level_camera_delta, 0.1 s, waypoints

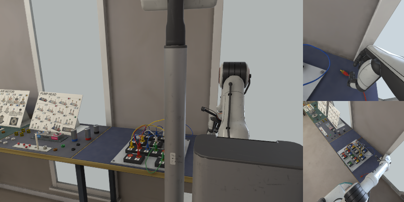R 351 587 1313, -29 94 16, 35 -5 93, 11, tips 25 43 155, 25 90 156, 9 62 105, -14 57 93, -31 56 84. Base. Camera 1477, -1 26 97, 100 2 0

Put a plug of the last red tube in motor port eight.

R493507499500500500500t500500500i500500500m500500500l500500500 B500499500
